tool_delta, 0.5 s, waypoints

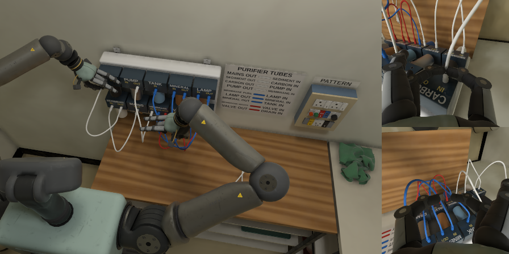R -70 928 596, -35 92 19, -91 -38 15, 18, tips 0 -18 129, 23 102 129, 0 17 131, -23 100 132. L -367 945 838, 44 90 0, -88 43 20, 0, tips 0 11 130, 23 -78 145, 0 -7 132, -23 -78 145. Base. Camera 1329, 1 83 56, 100 -2 0

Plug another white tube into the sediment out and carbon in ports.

R498499501500500500500t500500500i500500500m500500500r500504496 L481500492500498501500t500479482i500500500m500531470r500500500 B500500500
